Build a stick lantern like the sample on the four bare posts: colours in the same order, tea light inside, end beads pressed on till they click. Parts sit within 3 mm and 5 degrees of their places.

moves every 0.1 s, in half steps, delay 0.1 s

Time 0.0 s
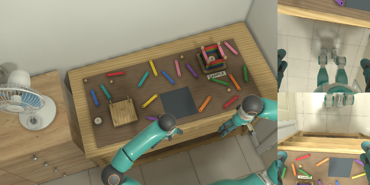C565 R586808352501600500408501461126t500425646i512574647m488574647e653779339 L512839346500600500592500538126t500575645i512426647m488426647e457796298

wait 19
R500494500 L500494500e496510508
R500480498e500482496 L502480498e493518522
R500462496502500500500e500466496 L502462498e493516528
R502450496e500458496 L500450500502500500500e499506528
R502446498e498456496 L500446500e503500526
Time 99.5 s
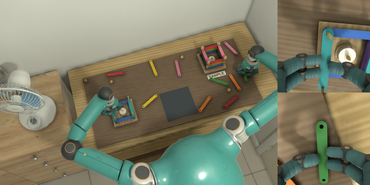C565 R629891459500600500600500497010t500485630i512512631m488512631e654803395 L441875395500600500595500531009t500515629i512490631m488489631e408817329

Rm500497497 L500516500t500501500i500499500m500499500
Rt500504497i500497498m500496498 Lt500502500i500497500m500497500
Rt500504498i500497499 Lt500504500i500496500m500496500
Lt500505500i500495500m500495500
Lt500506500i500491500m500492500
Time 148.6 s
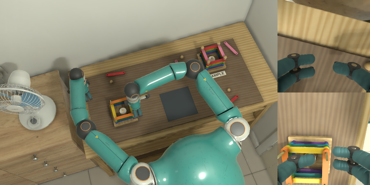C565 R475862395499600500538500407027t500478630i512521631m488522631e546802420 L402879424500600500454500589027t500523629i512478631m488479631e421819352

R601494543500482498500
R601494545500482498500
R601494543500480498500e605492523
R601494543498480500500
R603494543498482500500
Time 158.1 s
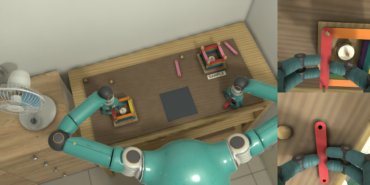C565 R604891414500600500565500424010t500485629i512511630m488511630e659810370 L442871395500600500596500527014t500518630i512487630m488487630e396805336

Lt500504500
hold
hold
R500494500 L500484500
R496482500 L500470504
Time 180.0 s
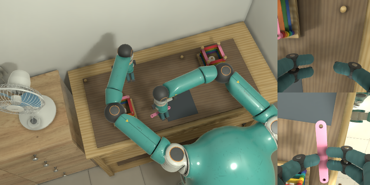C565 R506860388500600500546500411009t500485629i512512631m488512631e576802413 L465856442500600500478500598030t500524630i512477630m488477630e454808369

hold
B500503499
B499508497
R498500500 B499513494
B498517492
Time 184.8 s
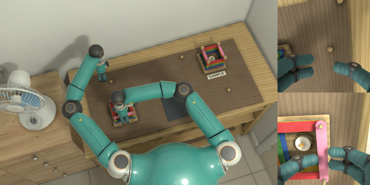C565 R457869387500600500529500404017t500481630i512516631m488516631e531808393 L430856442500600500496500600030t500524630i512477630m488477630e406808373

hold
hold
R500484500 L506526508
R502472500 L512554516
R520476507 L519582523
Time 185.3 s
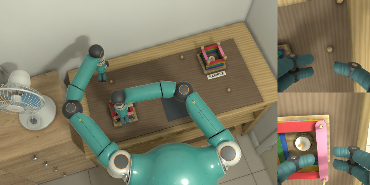C565 R457868387500600500529500404027t500477630i512522631m488522631e531807393 L430858443500600500496500600030t500524630i512477630m488477630e406809373

R544484515 L521592527
R575490522500502500500 L519584525
R595494529t500498500i500502500m500502500 L515558520
R607502531500502500500 L508530510
R607508531i500501500 L502510502
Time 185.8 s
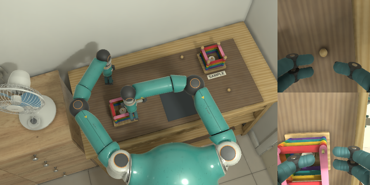C565 R472863392500600500528500404028t500477630i512522631m488522631e546803400 L435878449500600500496500600030t500524630i512477630m488477630e411819379

R605512531
R605512531498502498500
R605514533
R605514533500502498500
R605514531
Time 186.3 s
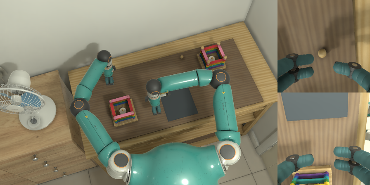C565 R497866399499600500526500404031t500476630i512523631m488524631e575805406 L435879450500600500496500600030t500524630i512477630m488477630e411819379

R605514531
R603512531500502500500
R605512531e599502471
R607514533500502498500e593500465
R605514533e587504462
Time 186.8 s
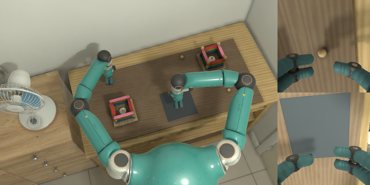C565 R529870409499600500525501403031t500476630i512523631m488524631e603807402 L435879450500600500496500600030t500524630i512477630m488477630e411819379

R605514533e583502456
R607514531500502500500
R607512531
R605514531500502500500
R607514533500502498500
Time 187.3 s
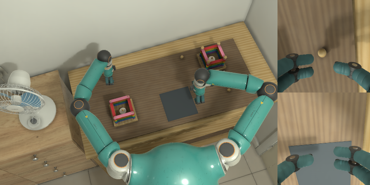C565 R557874417499600500524500403031t500476630i512523631m488524631e626808389 L435879450500600500496500600030t500524630i512477630m488477630e411819379

R607514533500502498500
R605514533
R605514533
R605514531500502500500
R601514529e523494465
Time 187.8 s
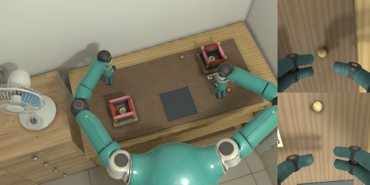C565 R586877426500600500522500403031t500476630i512523631m488524631e640809376 L435879450500600500496500600030t500524630i512477630m488477630e411819379

R579512524500502498500
R550508517
R524504507
hold
hold
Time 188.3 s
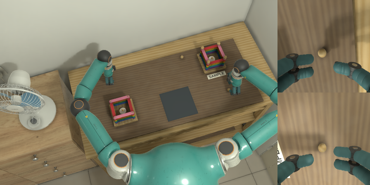C565 R604880432500600499521499402031t500476630i512523631m488524631e644809370 L435879450500600500496500600030t500524630i512477630m488477630e411819379

hold
hold
L498524496
L496546494
L496552494
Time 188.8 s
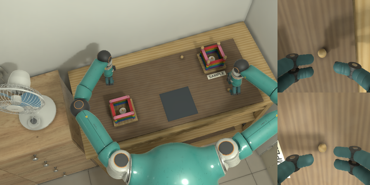C565 R603880432500600500521500402031t500476630i512523631m488524631e644809370 L435880450500600500496500600030t500524630i512477630m488477630e411820379

R500500500 L498544498t500495500i500504500m500504500
L500528500t500494500i500505500m500505500
L500514500
Lt500501500i500500501m500500501
Lt500500499i500501499m500501499
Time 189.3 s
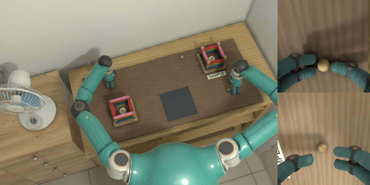C565 R603880432500600500521500402031t500476630i512523631m488524631e644809370 L434890449500600500496500600021t500519630i512481630m488481630e411824379

Lt500499500i500503500m500503500
Lt500496500i500505500m500505500
Lt500496500
Lt500496500i500505500m500505500
Lt500497500i500505500m500505500
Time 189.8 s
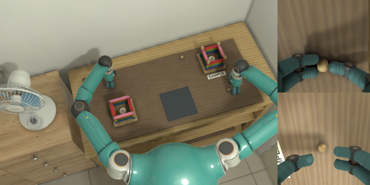C565 R603880432500600500521500402031t500476630i512523631m488524631e644809370 L434891449500600500496500600014t500516629i512485631m488485631e410824379

Lt500497500i500505500m500505500
Lt500501500i500501500m500501500
Lt500499499i500501499m500501499
L500502500t500497497i500502498m500502498
Lt500495497i500503498m500503498
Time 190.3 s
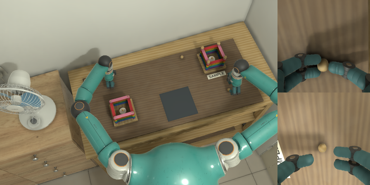C565 R603880432500600500521500402031t500476630i512523631m488524631e644809370 L434890449500600500496500600011t500515630i512488631m488488631e410824379

hold
Li500504498m500504498
hold
hold
L500498500t500496498m500503499
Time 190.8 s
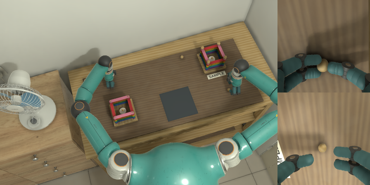C565 R603880432500600500521500402031t500476630i512523631m488524631e644809370 L434891449500600500496500600008t500514628i512488630m488489630e410825379

L500496500
L500494500
L500492500
L500488500
L502482498
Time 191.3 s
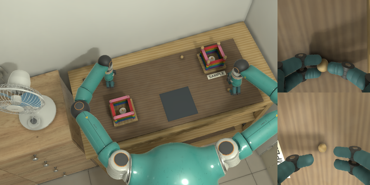C565 R603880432500600500521500402031t500476630i512523631m488524631e644809370 L434889449500600500496500600008t500514629i512488630m488489630e410824379

L506464484
L511444464500498500500
L516428446
L520420433500496498500
L522424423e463450455
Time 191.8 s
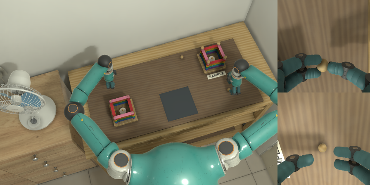C565 R603880432500600500521500402031t500476630i512523631m488524631e644809370 L437876440500600500495499600008t500514629i512488630m488489630e405818374

L524432417498496500500
L527448409498496500500
R500502500 L529462403498496500500
L526474413500496498500
L522482431498496498500
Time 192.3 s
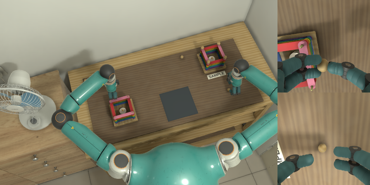C565 R603880432500600500521500402031t500476630i512523631m488524631e644808370 L443862418499600501492499600008t500514628i512488630m488489630e396808361

L513490462
hold
hold
hold
R496524502 L474510497
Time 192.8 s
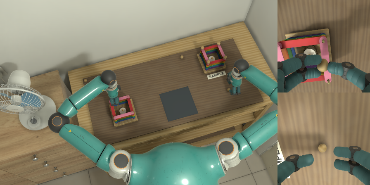C565 R603880432500600500521500402031t500476630i512523631m488524631e644808370 L446860409500600500490500599008t500514628i512488630m488489630e393806357

R492546506502500500500 L452518493
R494552504 L456520495
R498542502t500505500i500496500m500495500 L478516497
R502528500t500506500i500495500 L494514498
R502514500i500495500m500495500 L500514500
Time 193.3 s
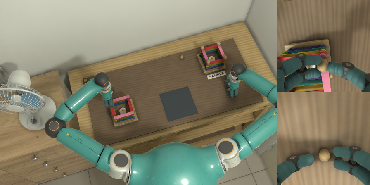C565 R602890433500600500521500402029t500476630i512523631m488523631e643812373 L438863408500600500490500599008t500514628i512488630m488489630e390807351

Rt500503500i500496500m500496500 L500512500
Rt500499499i500499499m500499499 L500508500t500497499
Rt500500499i500498500m500498500 L500506500t500499500i500501500m500501500
Ri500498499m500498499 L500504500t500501500i500499500m500499500
Rt500502499i500497499m500497499 Lt500502500i500497500m500498500
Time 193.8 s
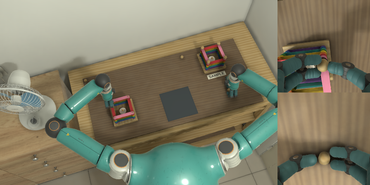C565 R603892432500600500521500402019t500481629i512517630m488517630e643812373 L438866408500600500490500600009t500514629i512488630m488489630e390808351

Rt500501500i500499500m500499500 Lt500503500i500496500m500496500
Rt500502500i500498500m500498500 Lt500504500i500495500m500495500
Rt500504501i500496501m500496501 Lt500507500i500493500m500492500
Rt500504501 Lt500505500
Rt500504500i500495500m500495500
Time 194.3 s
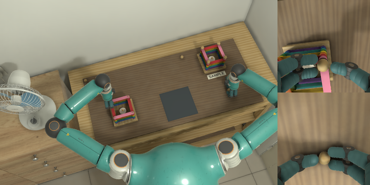C565 R602891433500600500521500402013t500484629i512514630m488514631e643812373 L438866408500600500490500599021t500520629i512482630m488482630e390808351

Rt500499500i500495500m500500499
Rt500500499i500499499m500499499
Rt500503498i500499498m500497498
Rm500497499
Ri500499499
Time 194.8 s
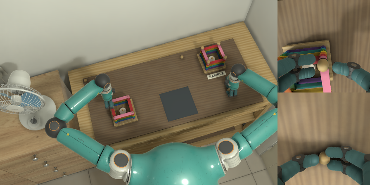C565 R603891433500600500521500402010t500485629i512511630m488512630e643812373 L438866408500600500490500599026t500522629i512479630m488479630e390808351

Rt500503499i500498500m500497499
hold
Rt500503499
Rt500504498i500498499m500496499
R500498500 L500486500
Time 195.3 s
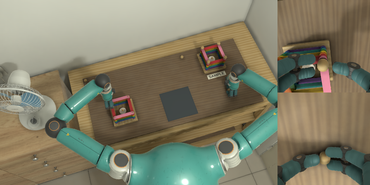C565 R603891433500600500521500402009t500486629i512511630m488512630e643812373 L438866408500600500490500599026t500522629i512479630m488479630e390808351

R500496500i500497499 L498472502
R500494500 L492460508
R500492500m500496498 L481458519
R498490500t500504498 L459470543500502500500
R494482498 L436488568500504500500t500502500i500498500m500498500e511498518
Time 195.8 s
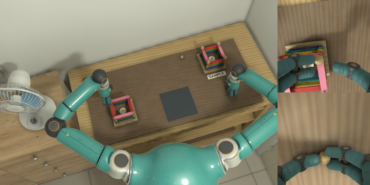C565 R603890433500600501521501402008t500486629i512510630m488512631e643812373 L435858411500600500490500600026t500522629i512479630m488479630e390806351

R474462493 L424514576500504502500
R448444485 L428532574i500498500
R423448476498498500500t500505498i500497499m500496498 L430546572500502502500
R405462471 L428552572500504500500
R397476471m500495498e467490539 L430554570
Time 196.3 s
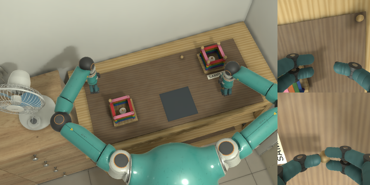C565 R590879428500600500522500402006t500487629i512510630m488511630e641809374 L416864431500600499493501600030t500524629i512477631m488477630e394809359

R395482469500498500500i500497498 L432554568502502502500
R401484471 L436550566502504502500
R409488473 L440546562
R409488473498498502500 L451540551
R399486469 L463530537500502504500
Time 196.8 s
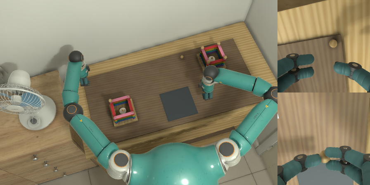C565 R564875420501600500523500403006t500487629i512510630m488511630e631809386 L399876448501600499496501600030t500524629i512477631m488477630e404818373

R395486467e427496552 L479518521
R395486467500498500500e423490548 L492506508
R393484467 L498502502502500500500
R393484469
R393486469500498502500
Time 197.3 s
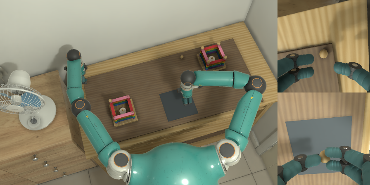C565 R535870412501600500525500403006t500487629i512510630m488511630e611807399 L395879452500600500497500600030t500524629i512477631m488477630e412821380

R395486467
R395486467e399486521
R395486469500498500500
R393484469
R395488467
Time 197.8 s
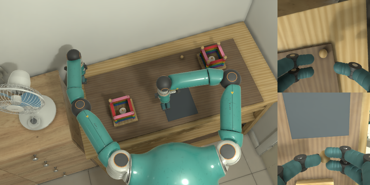C565 R510867404500600501526500403006t500487629i512510630m488511630e584805406 L396879453500600500497500600030t500524629i512477631m488477630e412821380

R395484467500498502500
R395484469 L500498500
R395484469500498502500
R395486467
R401486469500498500500
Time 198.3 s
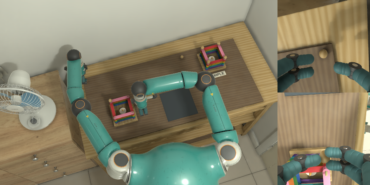C565 R478863394500600500527500404006t500487629i512510630m488510630e555804403 L396879452500600500497500600030t500524629i512477631m488477630e412821380

R409488473
R437492482502498502500
R472496493
hold
hold
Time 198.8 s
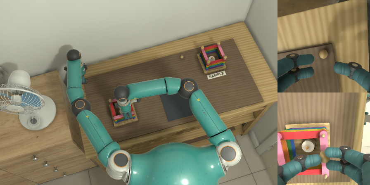C565 R462860389500600500529500404006t500487629i512510630m488510630e536803395 L396879452500600500497500600030t500524629i512477631m488477630e412821380

R506500502 L500504500
R522504507 L498522500
R540510513 L500542500
R534514511 L500550500
R518514505 L502542500t500495500i500504500m500504500
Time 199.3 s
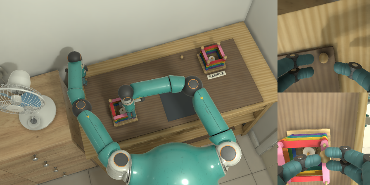C565 R468862391500600500529501404006t500487629i512510630m488510630e541803398 L395885452500600500496500600030t500524629i512477631m488477630e412823380

R506514502 L500528498t500494500i500505500m500505500
R502514500 L498514500i500505500
R500512500 Lt500501500i500501500m500500501
R500508500t500503498i500498499m500496498 Lt500500499i500501499m500501499
R500506500t500501500i500499500m500499500 Lt500500501i500502500m500502500
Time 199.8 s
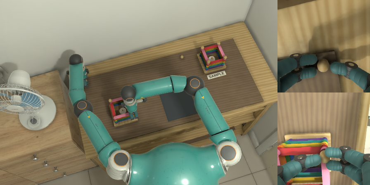C565 R469865391500600500529500404006t500487629i512510630m488510630e543805399 L395891453500600500496500600021t500520629i512481630m488481631e413827380

Rt500499500i500501500m500501500 Lt500501500i500501500m500502500
R500502500t500498500i500502500m500502500 Lt500498499i500503499m500503499
Rt500496500i500504500m500504500 Lt500499500i500501500m500501500
Rt500495500i500505500m500505500 Lt500497499i500502499m500501499
Rt500492500i500510500m500510500 Lt500496501i500504501m500504501
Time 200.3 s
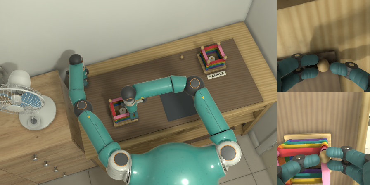C565 R469866391500600500529500404011t500484629i512512630m488513631e543805399 L395891453500600500496500600018t500519629i512484630m488484630e413827380

Rt500495500i500508500m500507500 Lt500496501
Lt500496501i500504501m500504501
Lt500496500i500505500m500505500
Lt500501499i500501499m500501499
Lt500499498i500502498m500502498
Lt500497497i500503498m500503498
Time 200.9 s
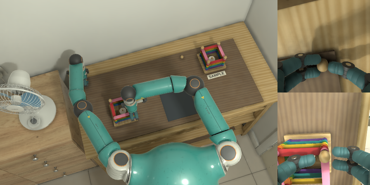C565 R469866391500600500529500404026t500478629i512521631m488521631e543806399 L395890452500600500496500600011t500515630i512488631m488488631e413827380

Lt500495497i500503498
Lt500495498i500504499m500503499
Lm500503499
Lm500504499
Li500504498
